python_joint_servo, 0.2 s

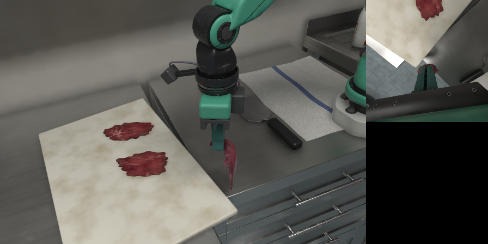R joints -52 23 102 56 37, 281 357 133, 0 0 -100, 26 -97 0, 4. Camera 129 760 507, 39 -70 -60, -90 -42 -9
arm.servo_j([-0.904, 0.396, 1.779, 0.969, 0.641])
arm.gripper.move(0.004)

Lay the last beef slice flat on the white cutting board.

arm.servo_j([-0.948, 0.471, 1.689, 0.984, 0.545])
arm.gripper.move(0.007)
